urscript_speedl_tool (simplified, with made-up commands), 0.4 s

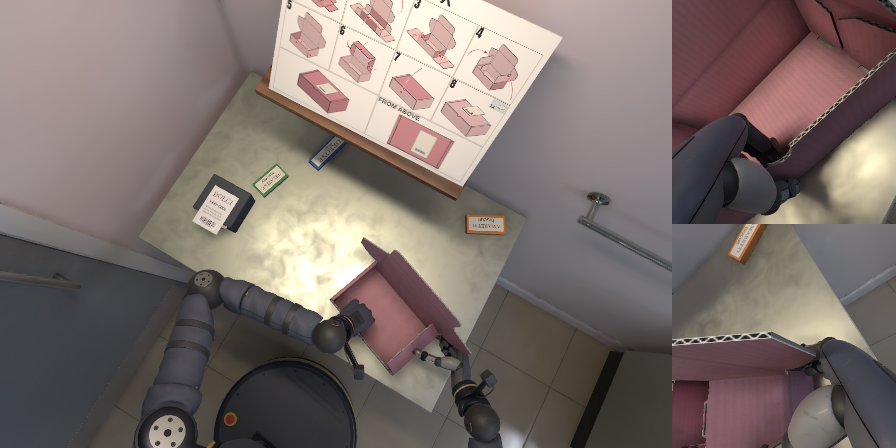R 236 1143 -46, -76 39 52, 64 60 48, 96, tips 16 -7 124, 21 106 124, 4 107 125, -13 107 122, -28 104 102. L 51 1213 -10, -17 98 -11, -83 -20 -52, 0, tips 16 -38 125, 21 -51 125, 5 -51 123, -13 -47 121, -28 -51 110. Base. Camera 1231, 0 98 22, 100 0 0

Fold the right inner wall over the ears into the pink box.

right: speedl(in_tool([-0.011, -0.001, 0.038, -0.61, 0.01, -0.16]), a=5)
right: rq_move(0)
right: set_thumb([0.000, 0.000, 0.000])
right: set_index([0.000, 0.000, 0.000])
right: set_middle([0.000, 0.000, 0.000])
right: set_ring([0.000, 0.000, -0.001])
right: set_little([0.000, 0.000, 0.000])
left: speedl(in_tool([0.000, 0.000, 0.000, 0.00, 0.00, 0.00]), a=5)
left: rq_move(255)
left: set_thumb([0.000, 0.000, 0.000])
left: set_index([0.000, 0.000, 0.000])
left: set_middle([0.000, 0.000, 0.000])
left: set_ring([0.000, 0.000, 0.000])
left: set_little([0.000, 0.000, 0.000])
set_base([0.000, 0.000, 0.000])
